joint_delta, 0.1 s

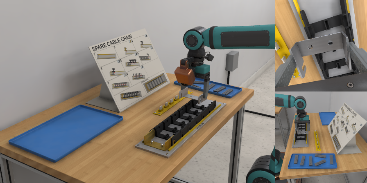R joints -16 -26 124 1 82 -84, 374 93 939, 0 1 -100, -99 -17 0, 94. Camera -521 1189 1504, 70 -61 -37, -67 -75 -2

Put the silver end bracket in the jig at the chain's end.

R611485511490506353490
